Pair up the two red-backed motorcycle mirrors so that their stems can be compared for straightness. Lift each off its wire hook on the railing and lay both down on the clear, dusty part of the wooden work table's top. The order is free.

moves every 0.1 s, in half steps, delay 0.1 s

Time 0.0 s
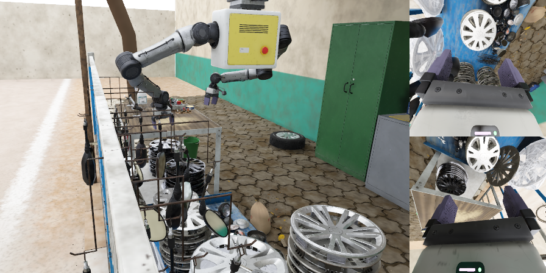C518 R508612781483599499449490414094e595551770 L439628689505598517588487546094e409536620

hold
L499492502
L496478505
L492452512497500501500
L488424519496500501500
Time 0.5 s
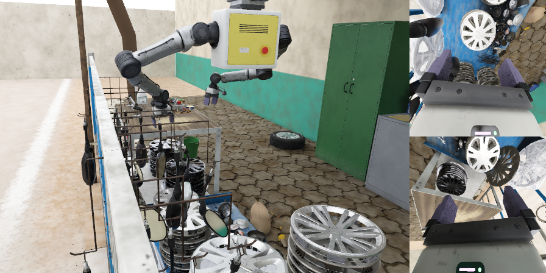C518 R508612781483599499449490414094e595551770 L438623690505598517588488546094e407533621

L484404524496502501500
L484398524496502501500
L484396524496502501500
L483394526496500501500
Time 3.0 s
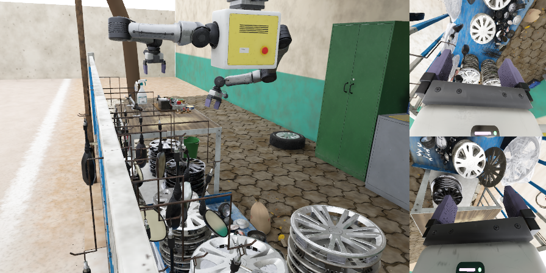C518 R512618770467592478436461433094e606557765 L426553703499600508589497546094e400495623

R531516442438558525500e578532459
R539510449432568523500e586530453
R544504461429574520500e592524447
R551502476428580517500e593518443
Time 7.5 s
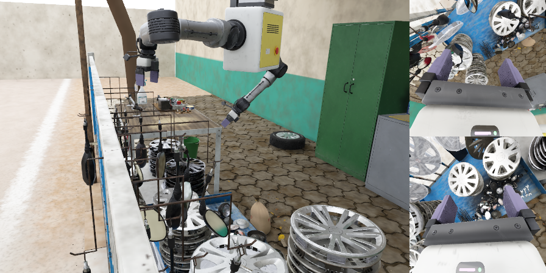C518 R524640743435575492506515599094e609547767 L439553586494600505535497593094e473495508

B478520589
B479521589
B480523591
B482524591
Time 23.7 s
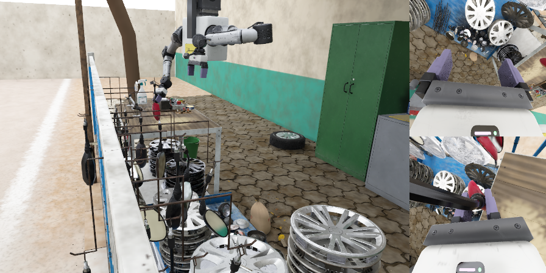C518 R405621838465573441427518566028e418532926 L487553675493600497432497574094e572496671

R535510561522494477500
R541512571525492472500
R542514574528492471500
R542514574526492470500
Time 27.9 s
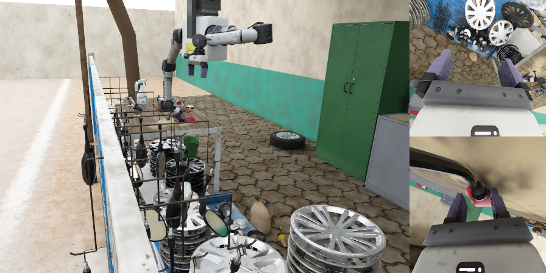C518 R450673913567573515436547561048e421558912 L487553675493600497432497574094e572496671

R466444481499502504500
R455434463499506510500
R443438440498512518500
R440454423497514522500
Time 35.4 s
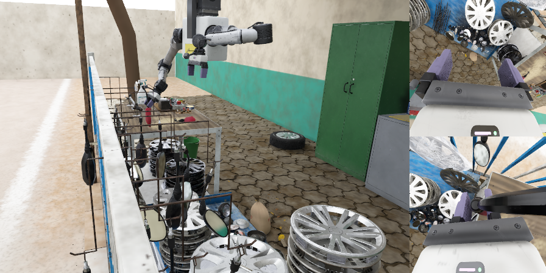C518 R392624814446577466430480568028e414560906 L487553675493600497432497574094e572496671

hold
hold
hold
R506502514506498495500
R513504531509496490500
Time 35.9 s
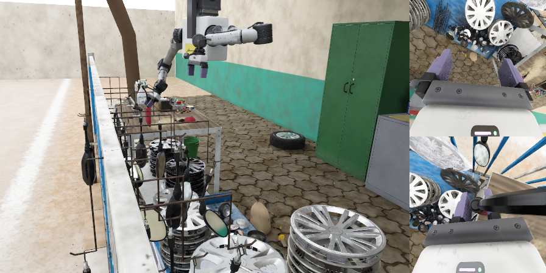C518 R392625814447578467429480568028e413559906 L487553675493600497432497574094e572496671

R521506559516492484500
R529508580521488479500
R533510594526486477500
R535512595527486475500
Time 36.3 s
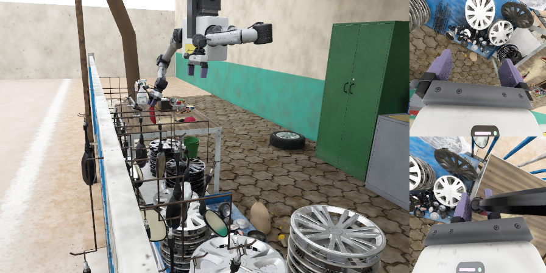C518 R398626829460588475422482560028e409547913 L487553675493600497432497574094e572496671

R535512595529486475500
R535512597528486477500
R535512597529486480500
R535514597529484480500
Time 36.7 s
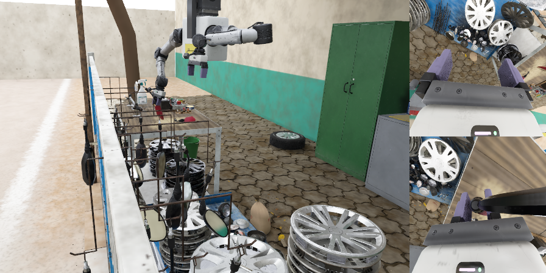C518 R405629849477597490414485548028e405535918 L487553675493600497432497574094e572496671

R534516599531484480500
R532516600531484480500
R534518601531484480500
R534518601533484483500
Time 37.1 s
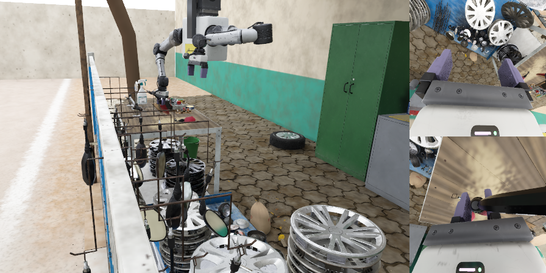C518 R412633870491599509407489535028e403527920 L487553675493600497432497574094e572496671

R532520604532484485500
R532524604532484485500
R530528606532482485500
R532534606532482485500
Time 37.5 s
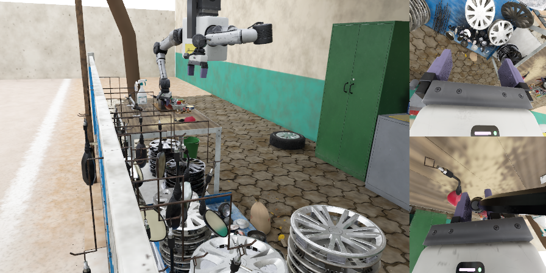C518 R419638891499595530402493521028e404526921 L487553675493600497432497574094e572496671

R530540604531484487500
R526548598531484489500
R523560587528484492500
R520570577523486493500
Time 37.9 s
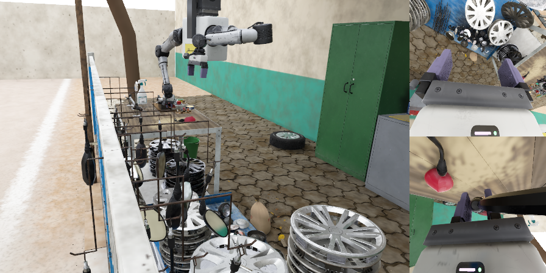C518 R424648912502587549400498508028e408534920 L487553675493600497432497574094e572496671

R516574562519490493500
R511570545514492496500e527566475
R506558527511494499500
R502548515506496500500
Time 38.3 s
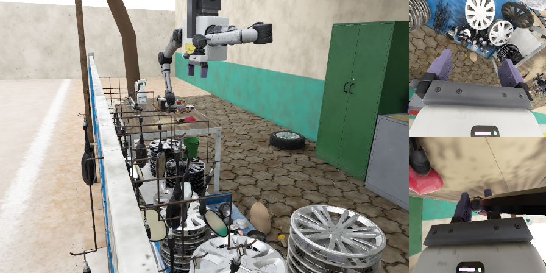C518 R427663922502582558400501502028e414547916 L487553675493600497432497574094e572496671

R501538509504498499500
R500532506
R501530504
R501530503504500501500
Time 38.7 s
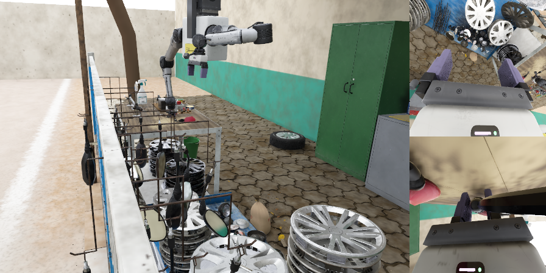C518 R427670924502581559400501501028e418553913 L487553675493600497432497574094e572496671

R501528503
R499528502
R497520501
R499514502503500499519
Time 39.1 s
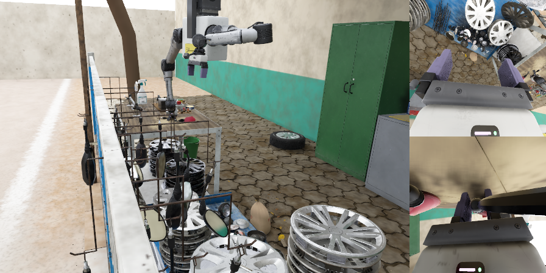C518 R427676924501580560400501501028e420559910 L487553675493600497432497574094e572496671

R500506500
R501504498500500500500
R500500500
hold
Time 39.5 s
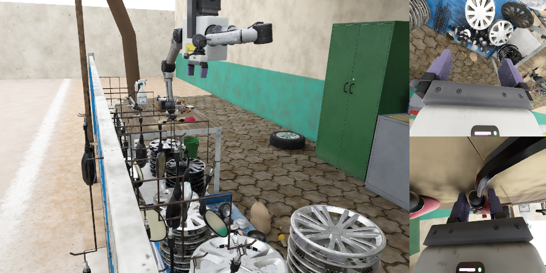C518 R427677924501580560400501501047e421560909 L487553675493600497432497574094e572496671

hold
hold
hold
R499486496500500500514
R499466489
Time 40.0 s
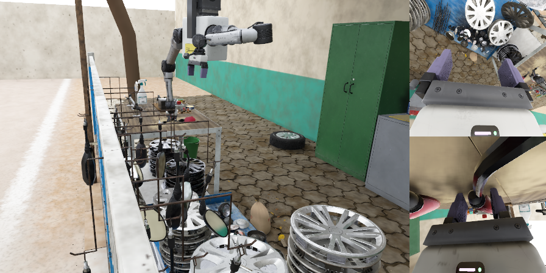C518 R427676924501580560400501501047e420559910 L487553675493600497432497574094e572496671

R500438479
R500416473
R497404468
R498400466
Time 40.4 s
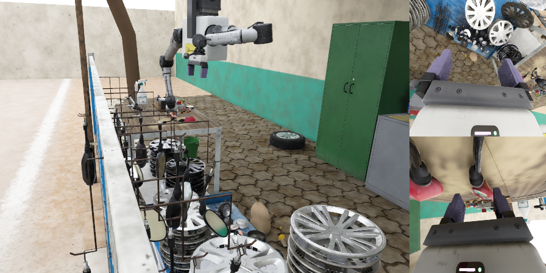C518 R427661919501580560400501500061e414547916 L487553675493600497432497574094e572496671

R499400464
R499406468
R499428477
R501452484
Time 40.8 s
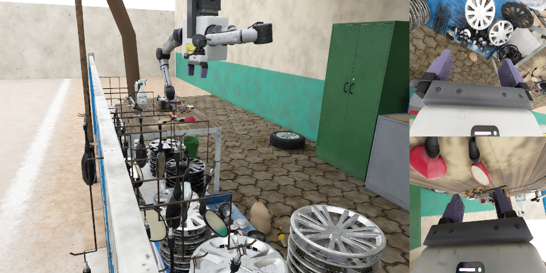C518 R427642912501580560400501500061e408534920 L487553675493600497432497574094e572496671

R500478492
hold
R500500500
hold
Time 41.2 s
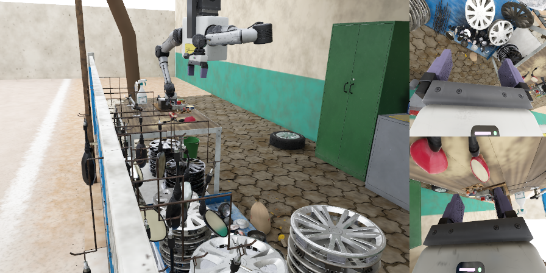C518 R427639911501580560400501501061e407532920 L487553675493600497432497574094e572496671

hold
hold
hold
hold
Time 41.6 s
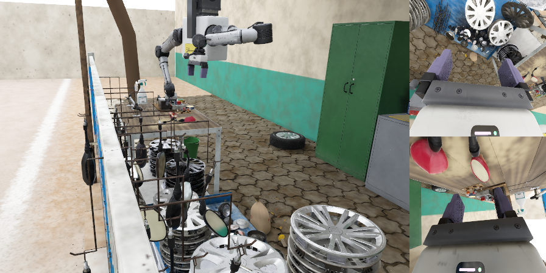C518 R427639911501580560400501501061e407532920 L487553675493600497432497574094e572496671

hold
hold
hold
hold
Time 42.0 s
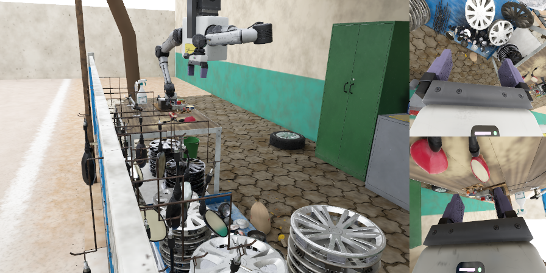C518 R427639911501580560400501501061e407532920 L487553675493600497432497574094e572496671

done
